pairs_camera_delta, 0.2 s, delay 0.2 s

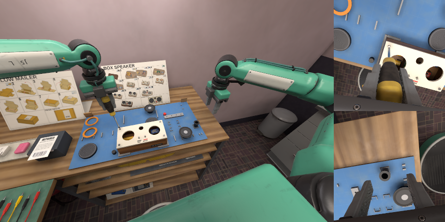R 223 -20 588, -1 72 70, 24 68 -69, 55. L -245 -22 496, 0 71 70, 93 -25 25, 29. Base. Camera 576, 0 -72 -70

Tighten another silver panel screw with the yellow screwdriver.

R: position x=+0 y=+0 z=+0 | L: position x=-1 y=+1 z=+1 rotation rx=+0.0 ry=-35.4 rz=-34.3 grip=-28 | base forward=+0 left=+0 turn_left=+0.0
